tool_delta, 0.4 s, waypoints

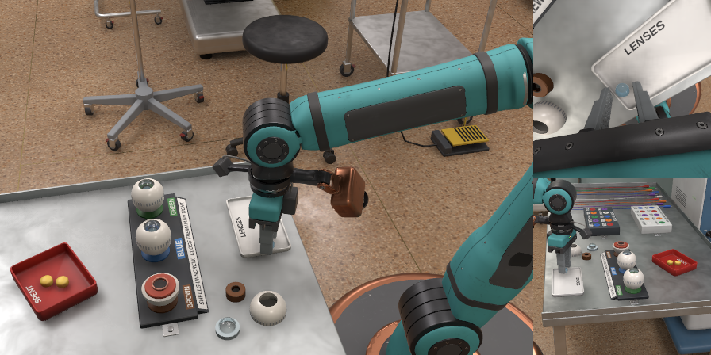R 14 772 781, 0 100 0, 19 0 98, 31. Camera 1655, 1 63 78, 100 -1 0

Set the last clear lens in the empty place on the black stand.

R500500501500500500485
